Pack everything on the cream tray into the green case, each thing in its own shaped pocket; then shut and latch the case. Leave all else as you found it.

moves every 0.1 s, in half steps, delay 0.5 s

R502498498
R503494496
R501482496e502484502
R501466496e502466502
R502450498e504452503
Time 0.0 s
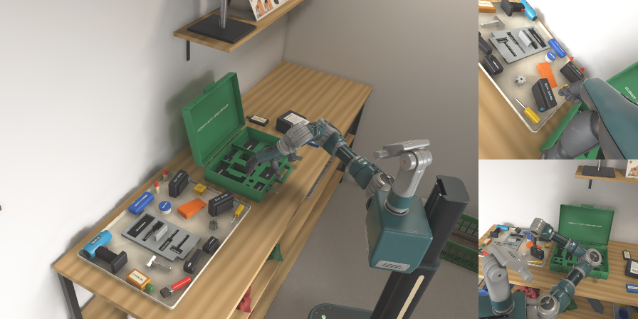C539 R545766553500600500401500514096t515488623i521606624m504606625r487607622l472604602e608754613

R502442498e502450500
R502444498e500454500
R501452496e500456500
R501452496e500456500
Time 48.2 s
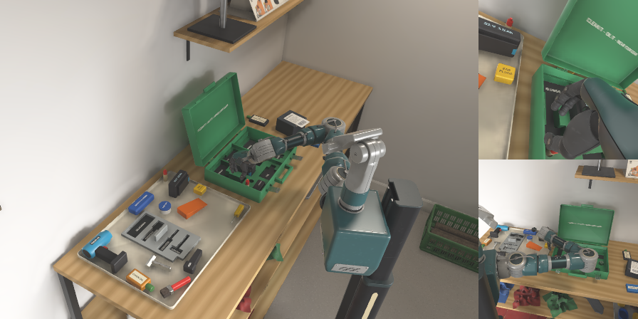C539 R520794586495600503438495579036t515521624i524573625m506572625r490540566l478539559e611745605

R465508372500478498500e395480456
R469512373498478498500e397484446
R473514372498480498500e402486441
R477514371498480498500e405490434
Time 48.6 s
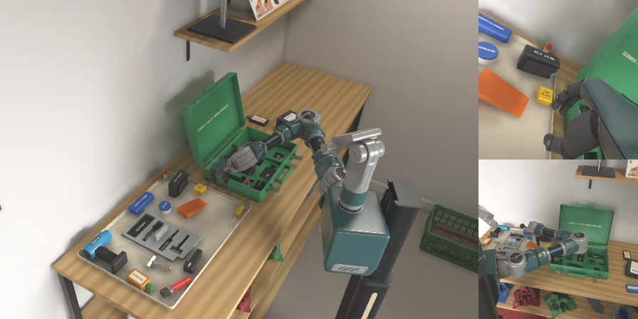C539 R502794568496600502428496569038t515520624i524574625m506573625r490540566l478539559e585738603

R482516370498480498500e409498426
R484518370498480500500e416504424
R488520377498482500500e424508421
R491520392500484500500e437510428
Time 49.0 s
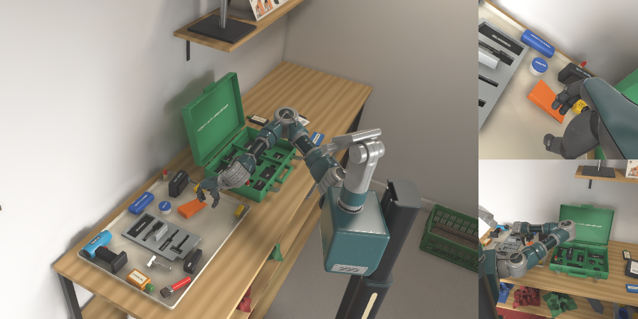C539 R494796542498600501419497558038t515520624i524574625m506573625r490540566l478539559e563732594

R493516423500488500500
R497512454500492500500
R500506482
hold
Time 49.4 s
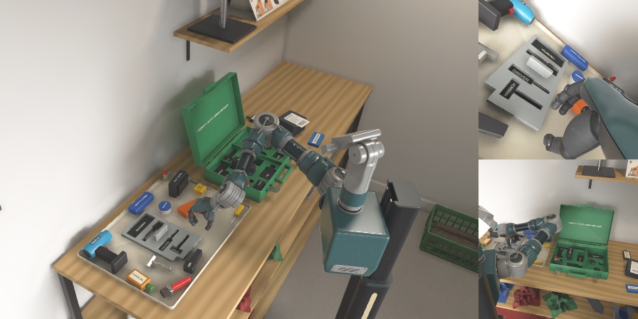C539 R489800516499600500411499546038t515520624i524574625m506573625r490540566l478539559e543731579

hold
hold
R500508498
R500520498
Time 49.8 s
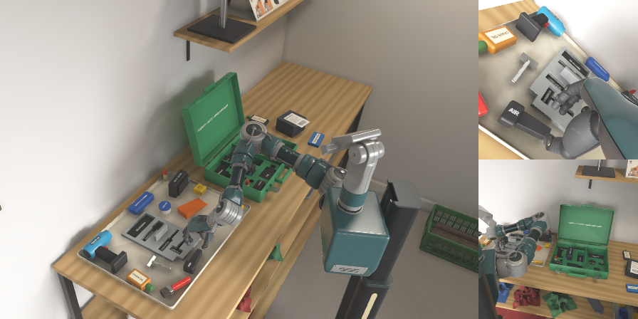C539 R487803499500600501407500538038t515520624i524574625m506573625r490540566l478539559e533733567

R500536500
R500546502
R502550502e498524502
R502542500t500503500i500497500m500497500e496518497
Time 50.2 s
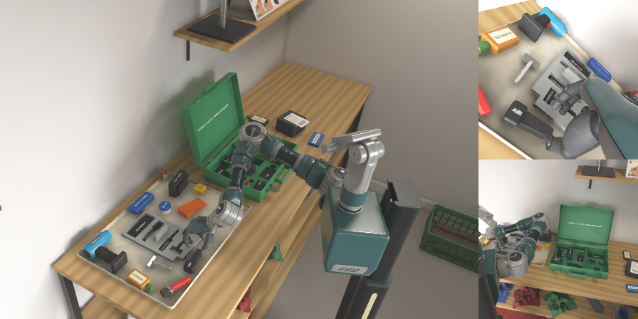C539 R487804498500600500407500538038t515520624i524574625m506573625r490540566l478539559e533733566

R502528498t500505500i500495500m500495500
R502518498i500495500m500495500
Rt500504500i500495500m500495500
Rt500503500i500495500m500495500
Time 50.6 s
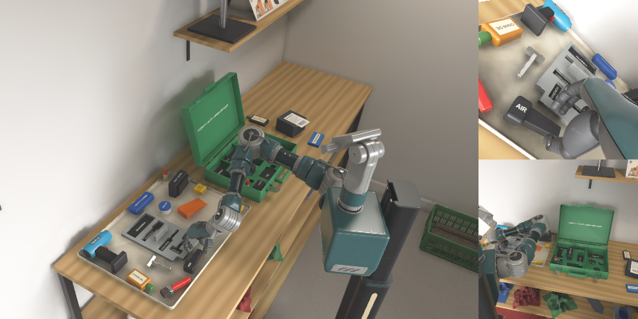C539 R487812499500600500407500538038t515520624i524574625m506573625r490540566l478539559e532737566

Rt500503500i500495500m500495500
Rt500503500i500495500m500495500
Rt500504500i500495500m500494500
Rt500499500m500494500
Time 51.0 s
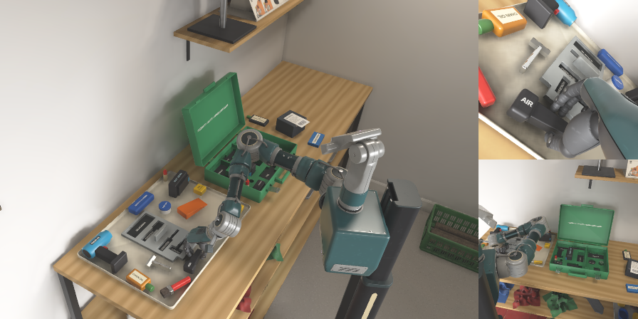C539 R487818499500600500407500538029t515525624i524569625m506568625r490540566l478539559e531740565

Rt500505499i499497499m500497499
Rt502517495i499493497m500494496r500500498l501500498
Rt503528490i498489496m499490494r500500497
Rt503529489i498488495m499488494l501500497
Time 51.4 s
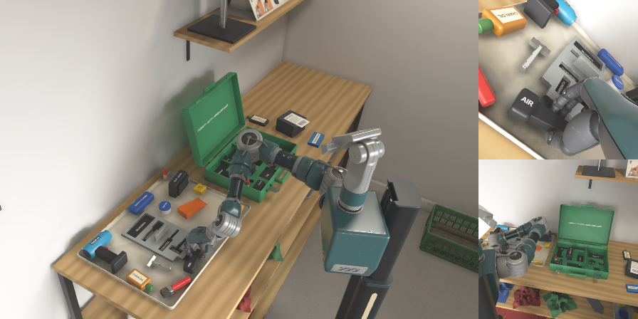C539 R487818499500600500407500538020t515527624i524563626m506563626r490540566l478539559e531740565

R500496498i498486495m499487494r500500497
R500488498r500500497l500500498
R502462498l500500498
R502430498r500500497l500500498
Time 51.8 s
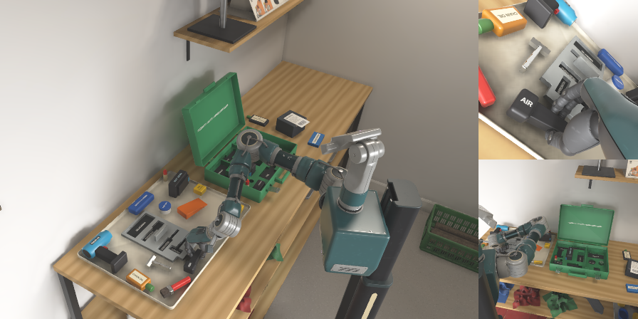C539 R487818499500600500407500538017t515528624i524561625m507561625r490540565l479539558e531740565

R503410515e523448527
R506412542r500501497l500501498e538450543
R508432579502502502500e560464567
R510458610504502503500e578484585
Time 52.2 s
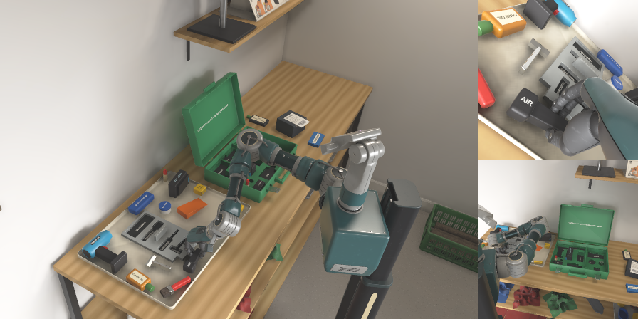C539 R487816499500600500407500538016t515529624i524561625m506561625r491540561l479539555e531740565

R512476629505502503500r499501499l500501499e594496591
R515482636507504506500e604506589
R519484635507504506500e610514580
R523484635507504504500r500501499l500501499e618522573
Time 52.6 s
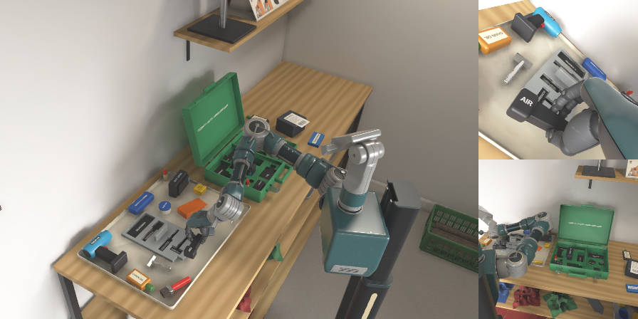C539 R488799505499600500407499538016t515530624i524561625m506561625r491541558l479540553e536731570

R528482634507502504500e624526562
R530482635507504506500e628532553
R532482633505504505500e627538540
R534484634505504503500e621538527
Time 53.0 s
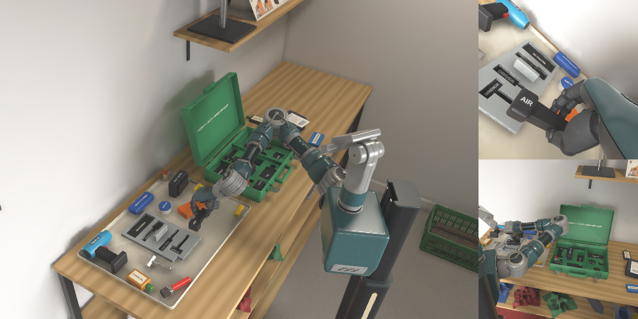C539 R490794532496600504408495540016t515530624i524561625m506561625r490542557l478541552e554729588

R536484634507502504500
R536486632507502506500
R536488634507504506500
R538492632507504504500
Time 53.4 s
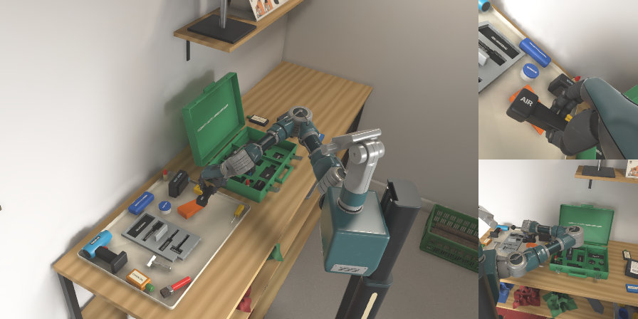C539 R495791560493599508409490541016t515530624i524561625m506561625r490542556l478542551e579734601

R538496632507504504500
R540500633507504506500e564530489
R540504633505504505500e551532488
R543506631505504505500e543526488
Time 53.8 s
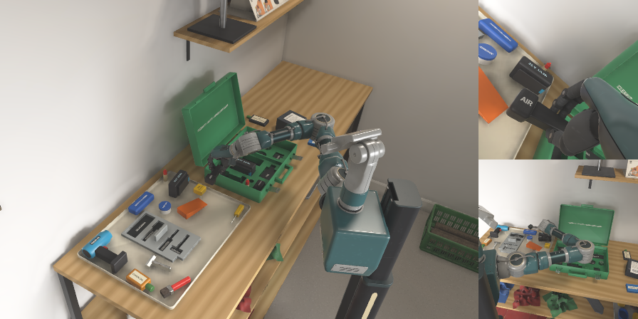C539 R502788589491599512410486542016t515530624i524561625m506561625r490542556l478542551e603743605

R539510626507502506500
R538514616507502504500
R531516590505502503500
R519514555504502503500
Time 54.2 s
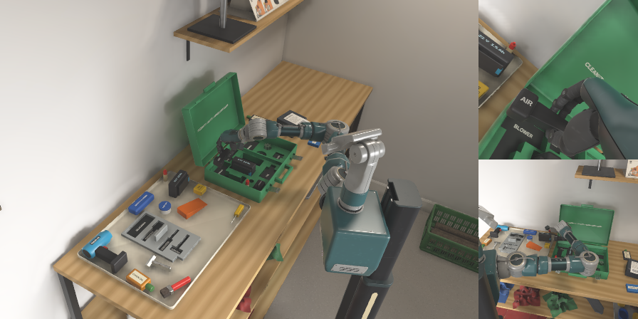C539 R509788617488598517412482544016t515530624i524561625m506561625r490542556l478542551e619749604

R509510524
hold
R500500498
hold
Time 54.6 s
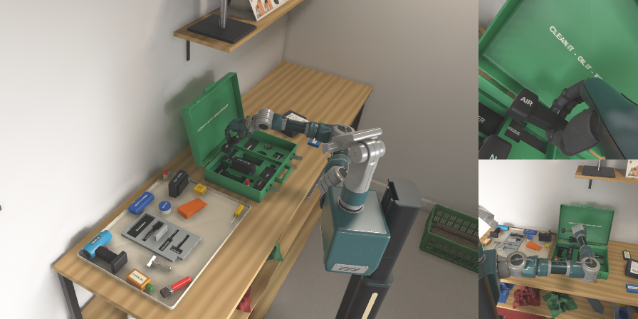C539 R517790643486597520413478545016t515530624i524561625m506561625r490542556l478542551e625752602

hold
R500502498
R501508496502500498500
R501524496
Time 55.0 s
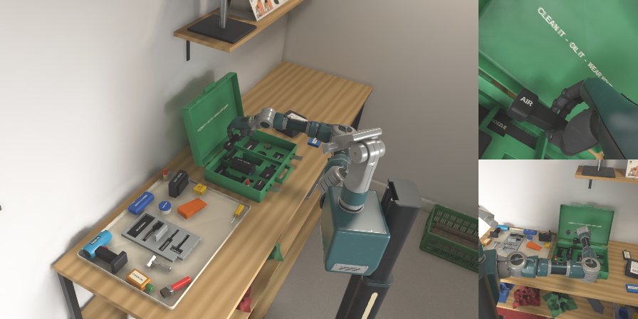C539 R519792648485597521414477545016t515530624i524561625m506561625r490542556l478542551e626752602

R501538496500500498500
R500548498e494506501
R500548498e491504502
R500540498
R503528496
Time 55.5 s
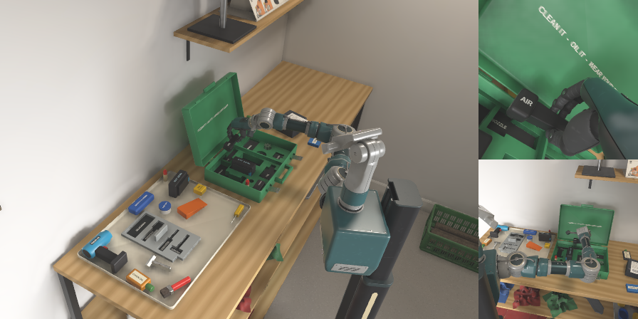C539 R518793648486596522414477545016t515530624i524561625m506561625r490542556l478542551e626752602

R501514496
R503510496t502521493i498489496m499490496r500501500
Rt500507498i499496499m500497499r500501500
Rt500499500i500501500m500501500r500499500
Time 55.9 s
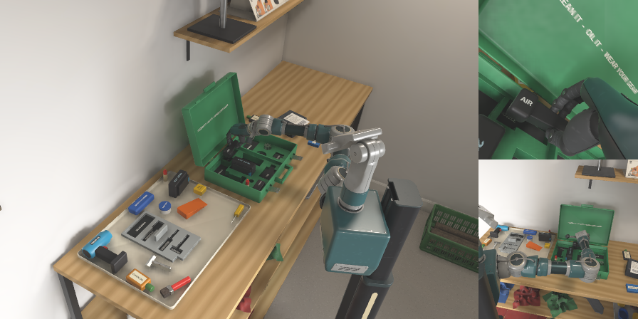C539 R518802648487597522414478545016t515530624i524561625m506561625r490542556l478542551e625753602

R500498498t500499500i500501500m500501500r500499500
Rt500499500i500502500m500502500
Rt500499500i500502500m500502500
Rt500495500i500506500m500507500r500500501l500499501
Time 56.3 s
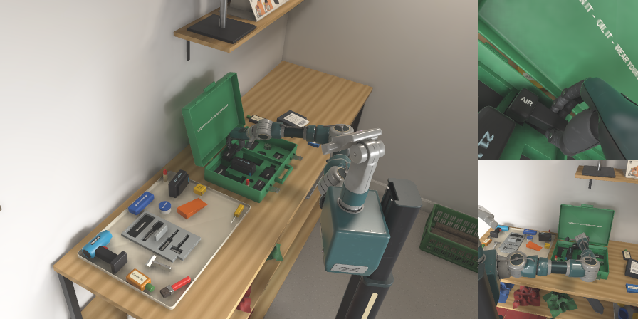C539 R518807648487597522414478545016t515529624i524561625m506561625r490542556l478542551e625752602

Ri500506500r500498503
Rt500498500m500506500r500499506l501498505
Rm500505500l500499503
Ri499501500r500500503l501499506
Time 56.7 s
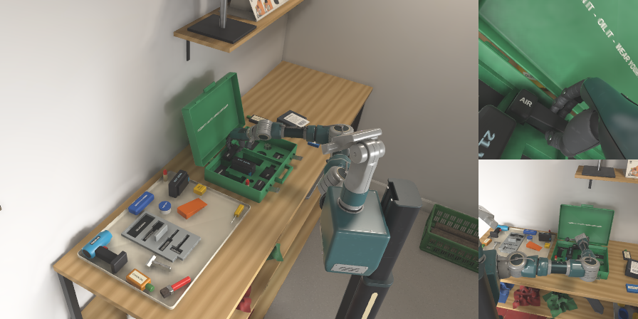C539 R518807648486597522414478545021t515527624i524563625m506563626r490542556l478542551e625752602

Ri499501500m500504501r500500502
Rm500504501r500500502l501499504
Ri500502500r500500502
Rm500505501r500500502
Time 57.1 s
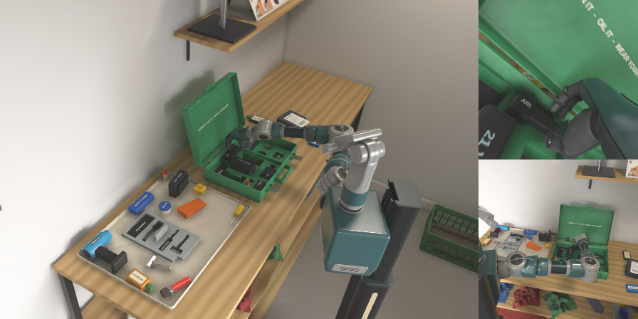C539 R519807648487597522414478545030t515523624i524569625m506567625r490540559l478541553e625752602

Rr500500502
R500494498m501505502
R500486498
R501470494
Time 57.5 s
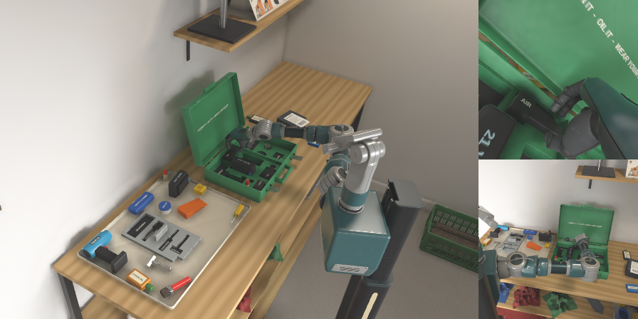C539 R519807648486597522414477545030t515523624i523569625m506569624r490540564l479539560e625752602

R503452486500502500500i501500500m500501500
R499440465498502498500i500499500m499497499
R490440437496504497500t500496500i500503500m499501499
R479456404495506497500t500491500i500509500m500507499e491500502
R473474382493508496500t500486500i500514500m500513500e483500505
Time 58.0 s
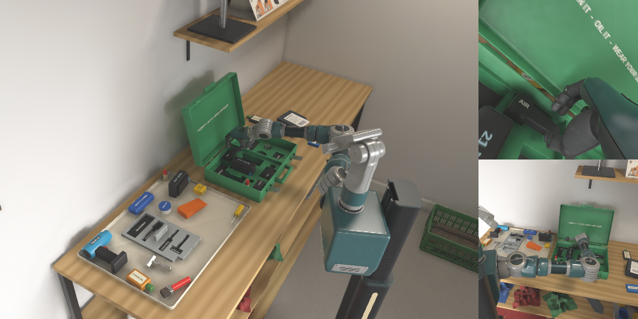C539 R519805648486597522414478545033t515523624i523571625m507573626r490540566l479539560e625752602

R467484371491508496500t500483500i500517500m500516500e465490509
R463490370491508494500e448476514
R457494371491508494500i500506500
R450496373491508494500
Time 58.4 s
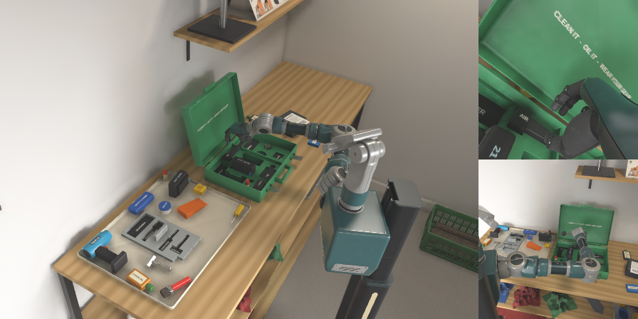C539 R517794639488597521414479547036t515522624i524572625m506573625r490540566l479539560e626752602

R444504376491508496500
R439512381491508496500e388454499
R431524386491508496500e379452492
R426530391491508496500e371454480
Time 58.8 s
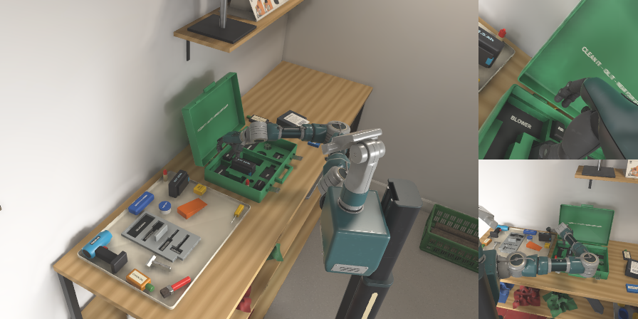C539 R511791613492598516417484553071t515504624i524590625m506590625r490540566l479539560e620750604

R423536396491508496500e370464467
R420534400490508498500
R419532406490508498500
R424524413492506498500
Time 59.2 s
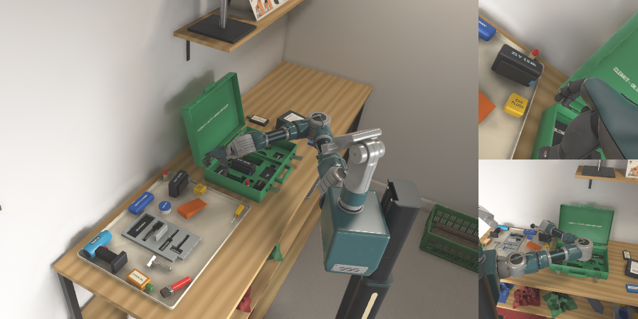C539 R499793588496599510420491559072t515503624i524591625m506590625r490540566l479539560e599742605

R444516435494504499500
R466508458
R485502483498502502500
hold
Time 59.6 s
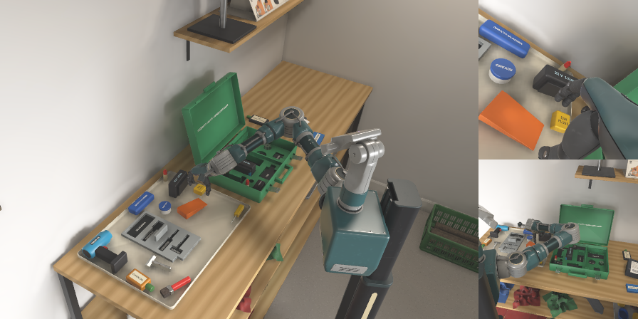C539 R482801567499600504423497564072t515503624i524591625m506590625r490540566l479539560e572734599

hold
hold
hold
hold
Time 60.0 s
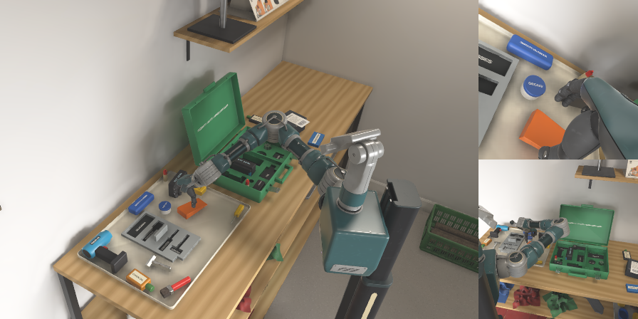C539 R472804555500600500425500566072t515503624i524591625m506590625r490540566l479539560e555734589

R502506498
R502518498e495504497
R502536498e491506494
R502546498e489516494
R502548498
R502542498500500500500t500505500i500497500m500497500
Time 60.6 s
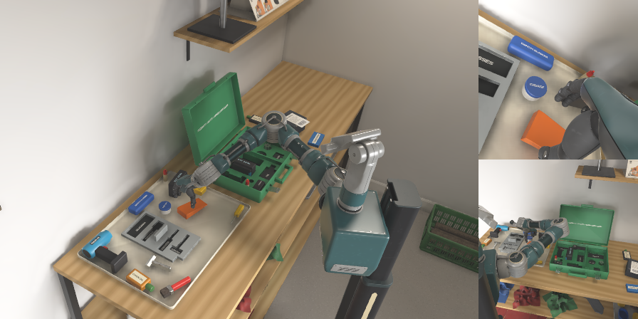C539 R471804555500600500425500567072t515503624i524591625m506590625r490540566l479539560e554734589

R502530498t500507500i500495500m500495500
R502516498t500507500i500495500m500495500
Rt500506500i500495500m500495500
R502500498t500505500i500495500m500495500
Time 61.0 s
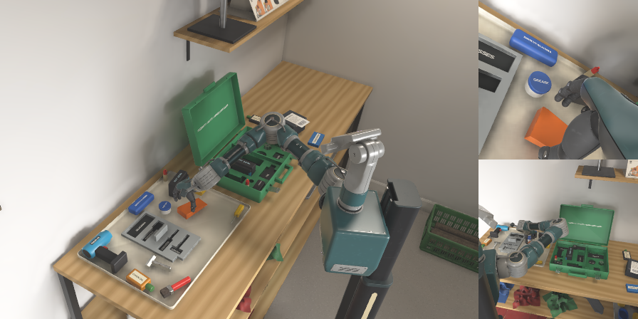C539 R472811555500600500425500567072t515503624i524591625m506590625r490540566l479539560e553735588

Rt500504500i500495500m500495500
Rt500504500i500495500m500495500
Rt500499500i500499500m501500500
Rt501512499i499495499m500495499r500500499l500500499
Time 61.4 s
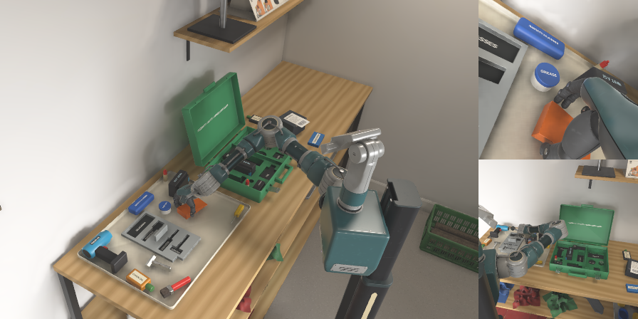C539 R472818555500600500425500567062t515509624i524586625m506586625r490540566l479539560e552739588

Rt502524496i499490499m500490498r500500497l500500497
Rt502533493i499485498m499485496
Rt502531493r500500497l501500497
Rt502532492i499482497m499483496r500500497l501501497
hold
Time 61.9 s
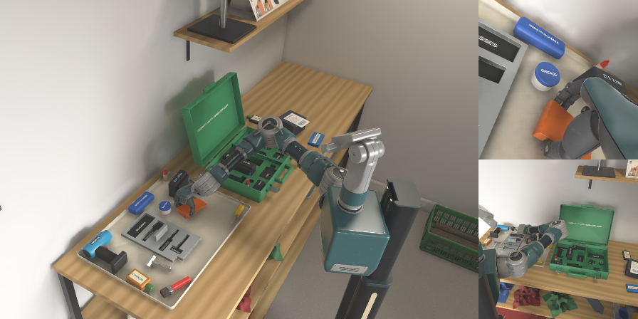C539 R472818555500600500425500567054t515512624i524581625m507581625r490540566l479539560e552739588

R503498496r500500497l500500498
Rl500500498
Rr500500497l500500498
hold
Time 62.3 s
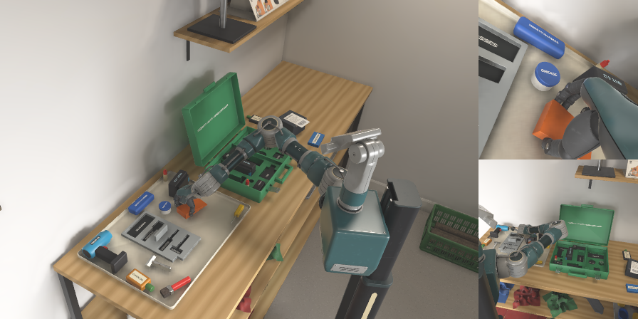C539 R472818555500600500425500567050t515515624i524581625m506581625r490540562l479539556e552739588

hold
R502490498r499501499l500501499
R502476498
R500446498
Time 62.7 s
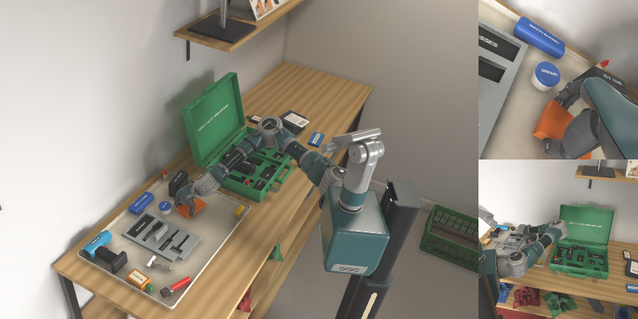C539 R472818555500600500425500567050t515515624i524580625m506580625r491540559l479540553e552739588

R502418500r500501499l500501499e515466507
R511396508502498500500e528456514
R522394521
R543418550502496500500r500502499
R562450576502494502500
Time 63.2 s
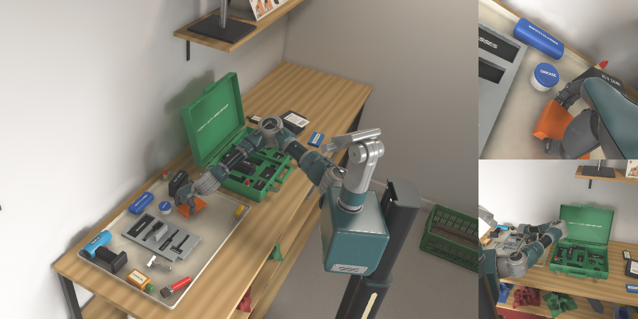C539 R472816555500600500425500567050t515515624i524580625m506580625r490541557l479541552e552738588

R576472597503494505500
R583480605505494505500
R582484607505492505500
R580484606503492505500
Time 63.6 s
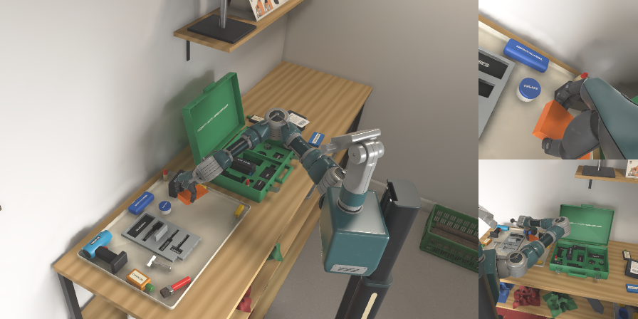C539 R474797557499600500425499566050t515515624i524580625m506580625r490542556l478541551e558731591

R580486610503492507500
R579492614505492507500
R576496616505492505500e612552490
R572500615503494505500e601554484
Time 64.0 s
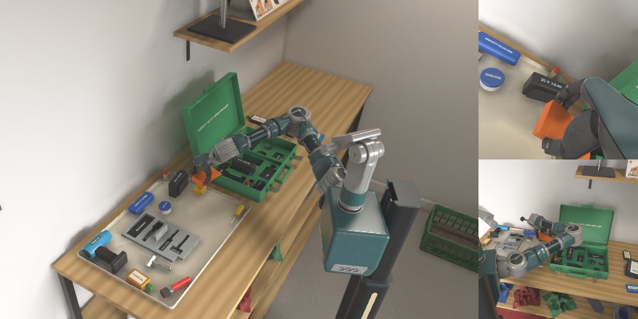C539 R488790576497600502422496563050t515515624i524580625m506580625r490543556l478542551e581735602

R568502616503494507500
R567504620505492507500
R565504621505492505500e555530481
R563506621505492505500e540524484
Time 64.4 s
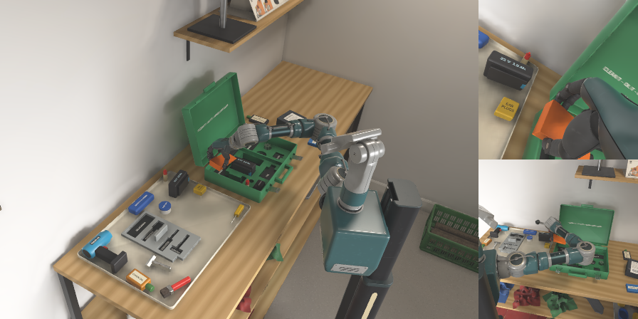C539 R503787599492600504419491558050t515515624i524580625m506580625r490543556l478542551e609745605

R561508621505492507500e525518489
R558512618503494507500e511510494
R549520602503494505500e500508498
R539528579503496505500e491508502
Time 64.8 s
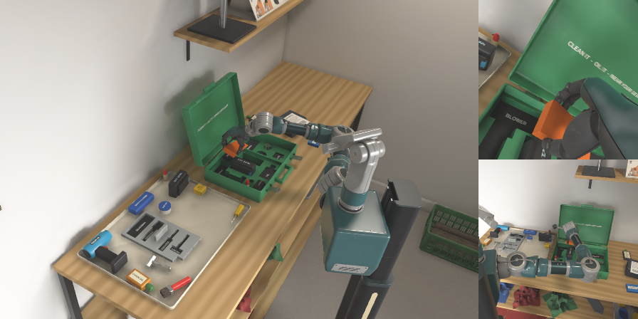C539 R517788624487599505416486553050t515515624i524580625m506580625r490543556l478542551e627754601

R523528548504498503500
R510524520
hold
hold
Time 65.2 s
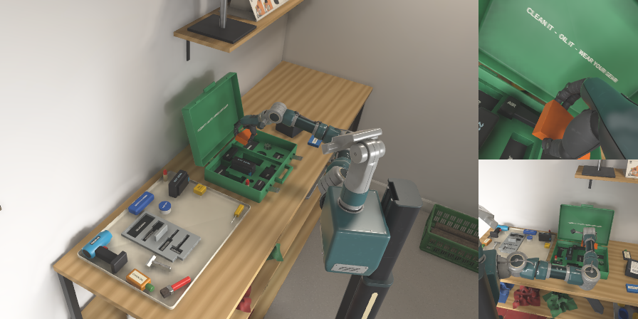C539 R530790650483598506414482549050t515515624i524580625m506580625r490543556l478542551e633758599

R501498496
hold
hold
hold
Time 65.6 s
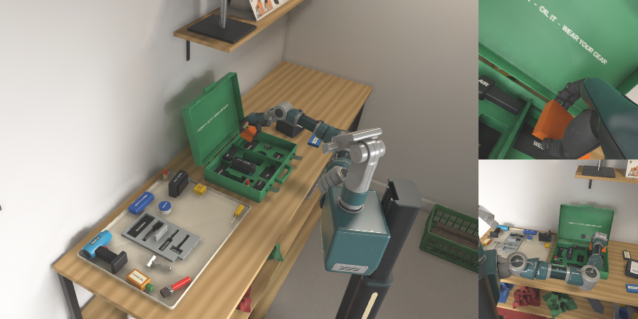C539 R535796662481598507414479546050t515515624i524580625m506580625r490543556l478542551e632759599

hold
R499498496
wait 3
R501502496
R501506496502498498500
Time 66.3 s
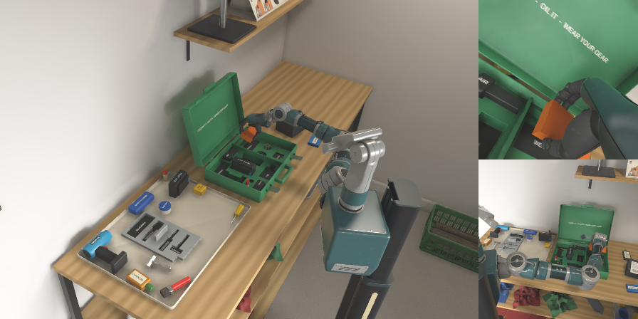C539 R535796662481598507414479547050t515515624i524580625m506580625r490543556l478542551e632759599

R499518496
R498530498502500498500
R498546498
R500554498
R501550496
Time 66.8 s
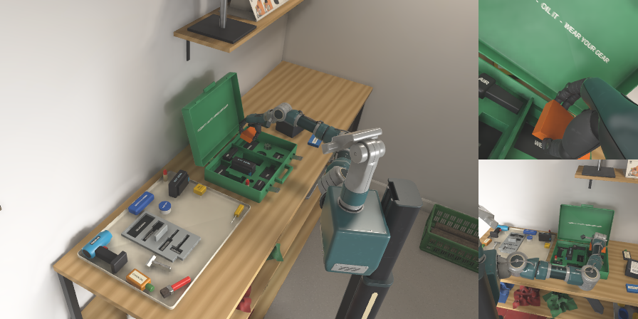C539 R535797661481598508414479546050t515515624i524580625m506580625r490543556l478542551e632759599

R501540496e494508501
R501530496e491508502
R501520496e494508501
R501510496
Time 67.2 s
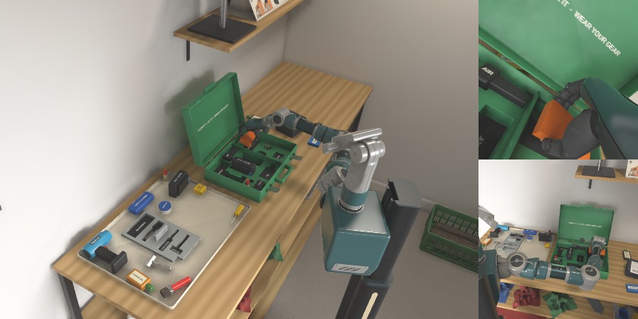C539 R534805662482598509413480546050t515515624i524580625m506580625r490543556l478542551e632759599

R501506496t501525495i499487499m500488497
Rt500508499i500496500m500496499
R500500498t500499500i500501500m500501500
R500500498t500499500i500501500m500501500
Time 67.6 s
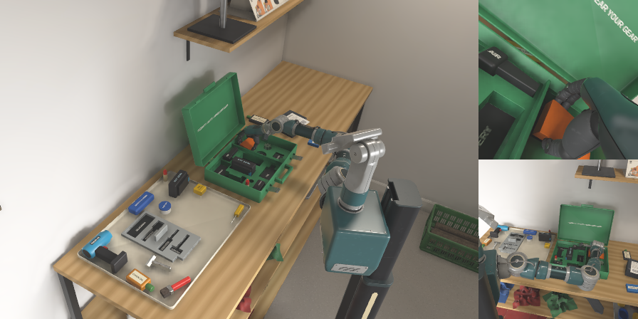C539 R534813662482598509413480546050t515515624i524580625m506580625r490543556l478542551e631760599

Rt500498500i500502500m500501500
Rt500498500i500502500m500502500
Rt500493500i500505500m500505500r500499501l500499501
Rt500490500i500505500m500507500r500499502l501497503
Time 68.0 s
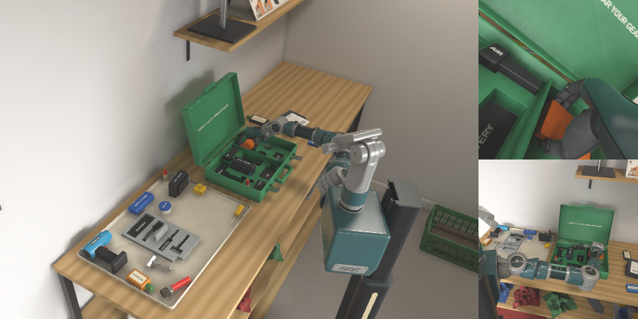C539 R534814661482598509413480546051t515514624i524581625m506581625r490543556l478541551e631761599

Ri500503500m500503500r500498506l501498505
Rt500492500i500499500m500499500r500499504
Rr500499507
Rr500499505l500500502
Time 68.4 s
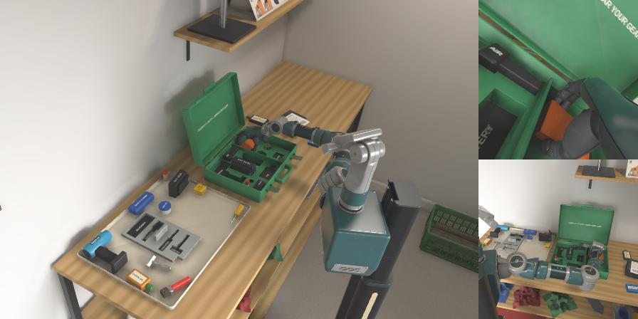C539 R534814662482598509413480546055t515513624i524584625m506584625r490543556l478541551e631761599

Rr500499503
Rr500500502l500500502
hold
R503502496l500500502
